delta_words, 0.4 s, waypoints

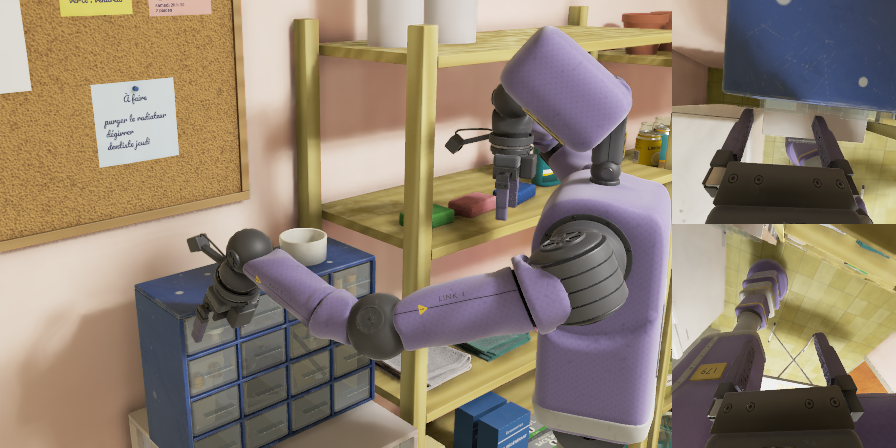R 280 357 1179, 0 100 0, 41 0 91, 68. L -183 504 1037, -34 84 42, 78 0 63, 68. Camera 779, 0 31 95, 100 1 0

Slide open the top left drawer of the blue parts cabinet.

R right 1 tipaway 0 L left 9 down 10 away 11 tipaway 0
